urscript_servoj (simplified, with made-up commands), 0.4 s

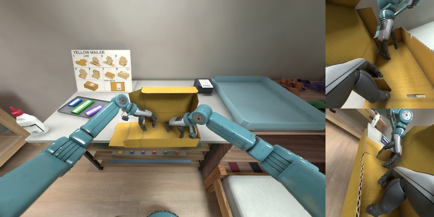R joints 51 29 -57 95 56 -62 -6, 494 -68 916, 0 0 -100, 55 83 0, 65, tips 15 6 125, 21 86 125, 4 85 125. L joints 54 18 -42 63 76 -74 -35, 534 81 919, -23 -15 -96, -46 89 -2, 42, tips 15 -19 125, 21 -74 125, 4 -78 125. Torso joints 366. Base. Head 0 42. Camera 131 0 1429, 74 0 -67, 0 -100 0
right: servoj([0.8840, 0.5065, -0.9972, 1.6516, 0.9808, -1.0827, -0.1030])
right: rq_move(83)
right: set_thumb([0.015, 0.006, 0.125])
right: set_index([0.021, 0.086, 0.125])
right: set_middle([0.004, 0.085, 0.125])
left: servoj([0.9440, 0.3079, -0.7281, 1.1070, 1.3226, -1.2882, -0.6097])
left: rq_move(143)
left: set_thumb([0.015, -0.019, 0.125])
left: set_index([0.021, -0.074, 0.125])
left: set_middle([0.004, -0.078, 0.125])
set_torso([0.366])
set_base([0.000, 0.000, 0.0000])
set_head([-0.0012, 0.7338])

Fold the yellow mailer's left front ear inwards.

right: servoj([0.8814, 0.4988, -1.0075, 1.6297, 0.9769, -1.0861, -0.1087])
right: rq_move(75)
right: set_thumb([0.015, 0.007, 0.125])
right: set_index([0.021, 0.089, 0.125])
right: set_middle([0.004, 0.090, 0.126])
left: servoj([0.9422, 0.2998, -0.7328, 1.0741, 1.3249, -1.2959, -0.6204])
left: rq_move(137)
left: set_thumb([0.015, -0.016, 0.124])
left: set_index([0.021, -0.078, 0.125])
left: set_middle([0.004, -0.082, 0.125])
set_base([0.000, 0.000, 0.0002])
set_head([0.0009, 0.7349])
